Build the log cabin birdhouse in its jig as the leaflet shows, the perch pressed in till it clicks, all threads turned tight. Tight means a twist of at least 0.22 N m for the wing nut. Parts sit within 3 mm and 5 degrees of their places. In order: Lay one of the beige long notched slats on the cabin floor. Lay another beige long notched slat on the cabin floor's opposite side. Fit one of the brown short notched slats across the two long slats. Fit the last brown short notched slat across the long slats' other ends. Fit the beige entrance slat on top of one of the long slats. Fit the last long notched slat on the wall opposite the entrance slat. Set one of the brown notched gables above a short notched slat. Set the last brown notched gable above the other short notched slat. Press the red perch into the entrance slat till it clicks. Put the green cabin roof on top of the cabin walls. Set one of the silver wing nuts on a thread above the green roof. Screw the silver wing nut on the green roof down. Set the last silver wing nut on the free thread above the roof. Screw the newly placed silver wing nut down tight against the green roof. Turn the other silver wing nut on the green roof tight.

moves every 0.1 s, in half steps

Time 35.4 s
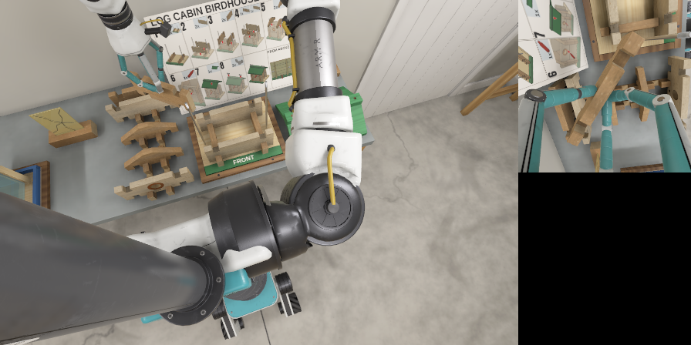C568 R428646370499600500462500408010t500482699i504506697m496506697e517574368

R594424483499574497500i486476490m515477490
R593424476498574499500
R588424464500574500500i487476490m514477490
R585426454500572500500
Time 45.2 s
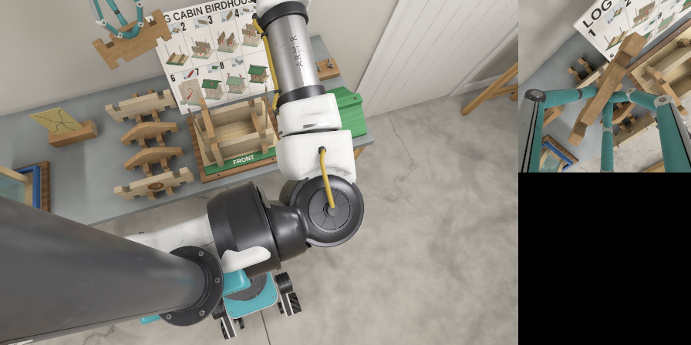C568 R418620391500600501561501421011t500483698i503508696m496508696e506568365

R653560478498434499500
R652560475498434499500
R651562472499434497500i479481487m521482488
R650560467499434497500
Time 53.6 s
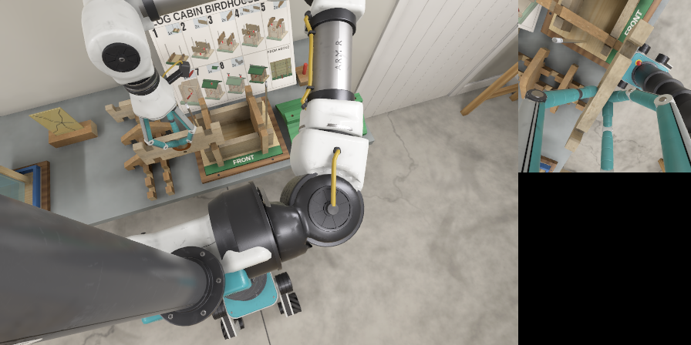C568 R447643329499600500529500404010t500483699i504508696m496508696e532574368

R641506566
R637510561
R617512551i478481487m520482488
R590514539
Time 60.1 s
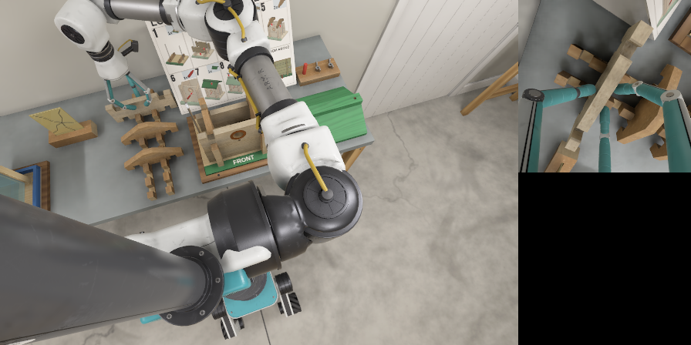C568 R398680384500600500529500404027t500481699i517510699m483510699e485599366

Rt500504499i494496498m506496498
Rt500514494i484489492m515490493
Rt500524489i473482485m525483486
Rt500527488i475481486m524482487
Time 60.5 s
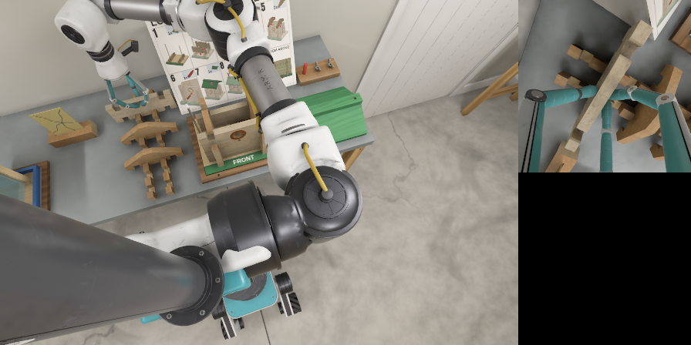C568 R398680384500600500529500404012t500482698i505508696m495508696e485600366

R499492497t500530488i483480490m517481490
R500466496t500529489i485479491m516480491
R499434497t500527490i478482488m522482488
R499392497
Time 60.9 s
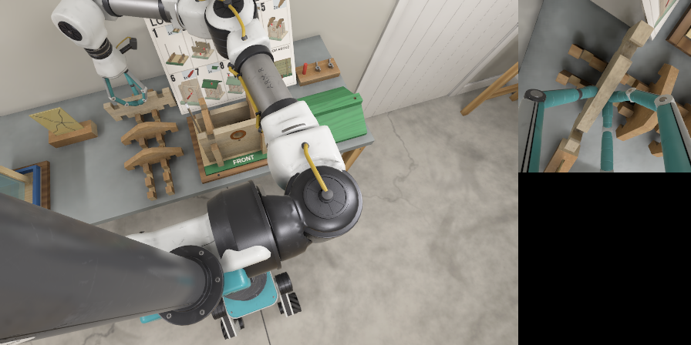C568 R398677384500600500529500404011t500483698i504508696m495508696e485597366

R504360497
R513344496
R529346492
R563376487
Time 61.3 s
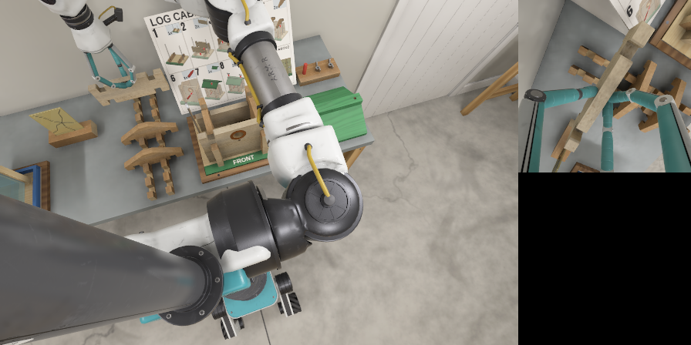C568 R399657384500600500529500404011t500483698i503508696m495508696e487586365

R598414481500500500500
R631452477
R651478474
R660492472
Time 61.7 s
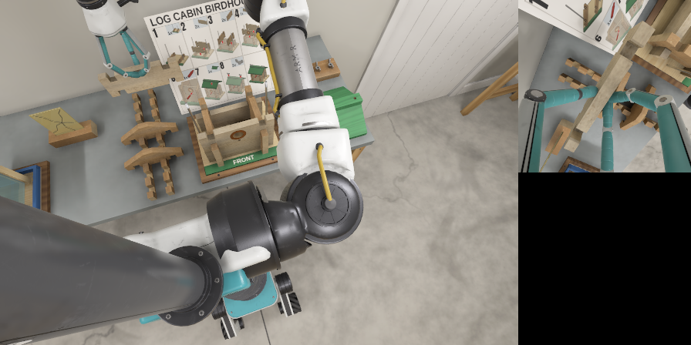C568 R418643381499600501529501404011t500483698i503508696m495508696e507580369

R664498470498500499500
R664500470e665504495
R664500470
R664502470
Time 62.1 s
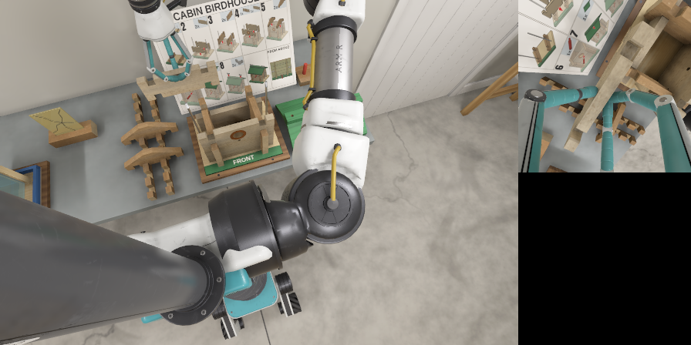C568 R442643377499600501529501404011t500483698i503508696m495508696e534580369

R660504470i479481488
R634512475
R600518480
R558518487
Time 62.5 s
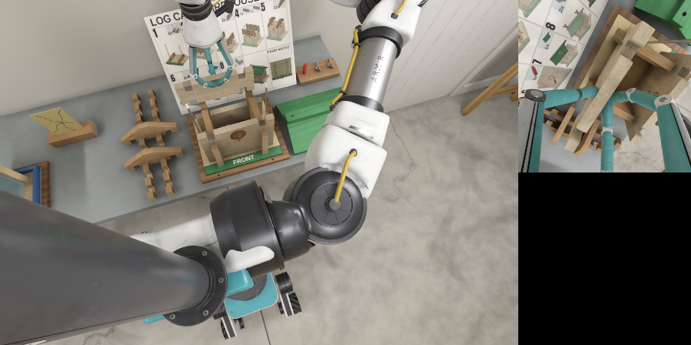C568 R468645372499600501529501404011t500483698i503508696m495508696e556584363

hold
hold
hold
hold
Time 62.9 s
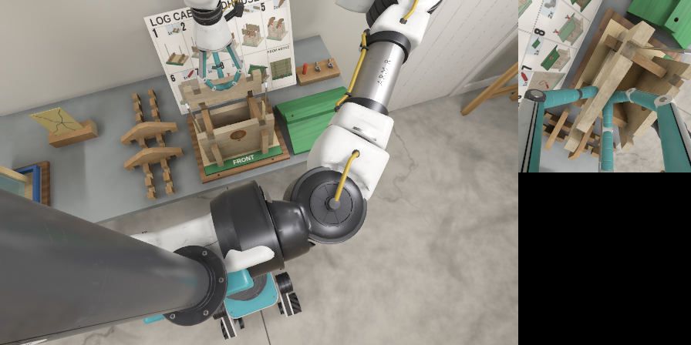C568 R472646372499600500529500404011t500483698i503508696m495508696e559585362

R499514497501498498500
R498532499502498496500
R498548499
R498554499
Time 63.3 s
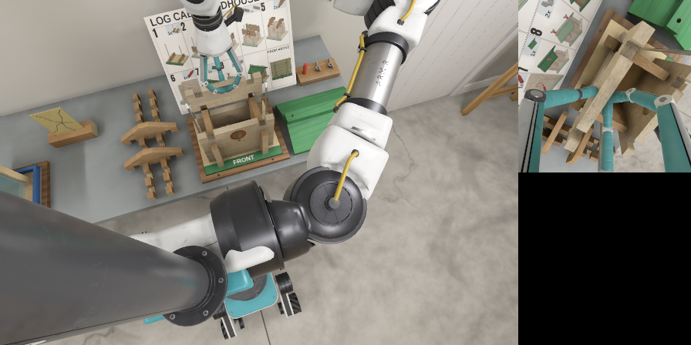C568 R472651372501600501530500404011t500483698i503508696m495508696e559586363

R499552497
R499542497502500501500
R499528497
Ri480480488m521481488
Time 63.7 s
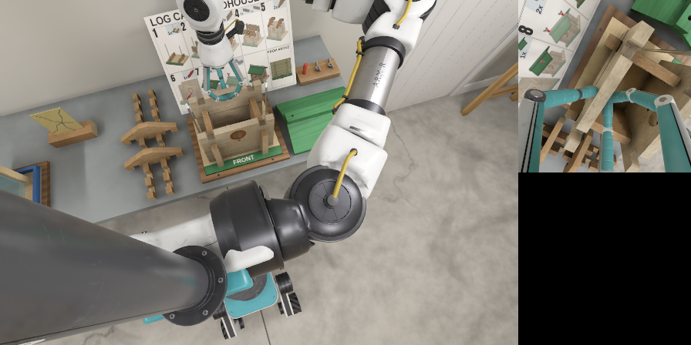C568 R472659372501600501530501405011t500483698i503508696m496508696e559590363

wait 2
Rt500520493i484485491m516486491
R499496497t500507498i495495498m506495498
Rt500499500i501500500m499500500
R497492496t500499500i501501500m499501500
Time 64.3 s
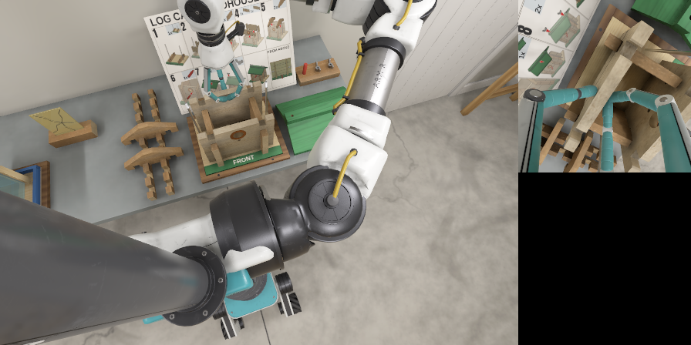C568 R472659372501600501530501405013t500482698i504509696m495509696e559590363

R496470495t500499500i501501500m499501500
R488440492t500499500i502501500m498501500e492470498
R463414481t500494500i508503501m492503501
R433404468t500491501i514504502m486504502
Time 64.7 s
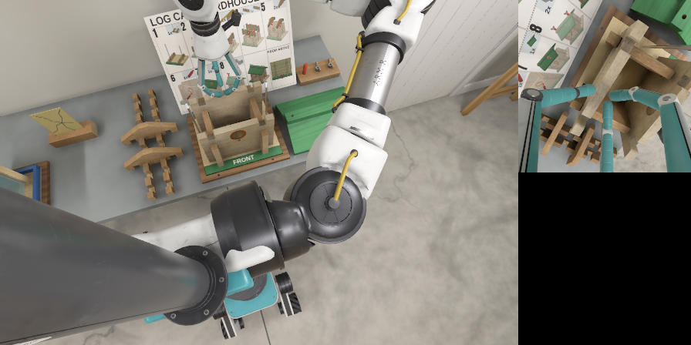C568 R469650371500600501530501404023t500477698i510511697m489511697e558586363

R395426459t500494500i513503502
R369458457t500499501i509501502m492501502
R354498456i505500501m496500501
R349524456499500502500e362498523
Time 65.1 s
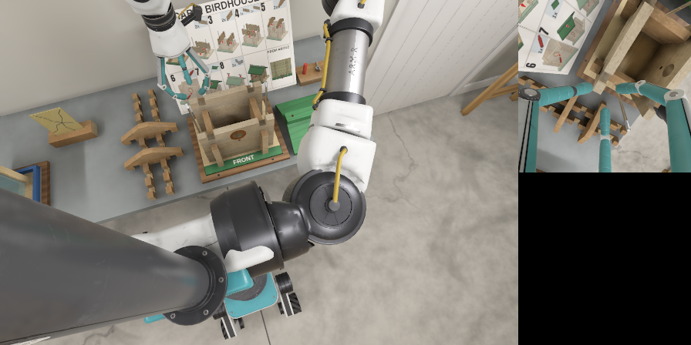C568 R449644365501600501530501405039t500474700i522513699m478513699e538580368

R354546452499500502500e366508516
R364560446
R374574435
R385582425
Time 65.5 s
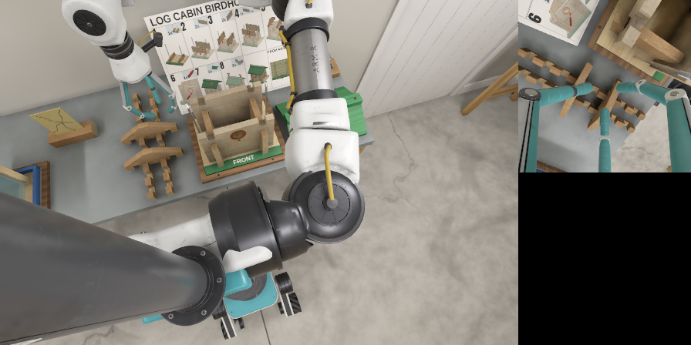C568 R426654356501600501530500404039t500474700i522513699m478513699e515582370

R402588411499500502500
R417586403
R440578411
R462566429
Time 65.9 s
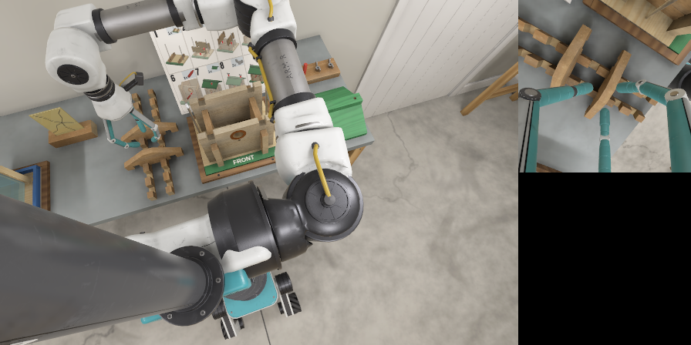C568 R413668342501600500530500404039t500474700i522513699m478513699e498589369

R480542456
R491522478
hold
hold
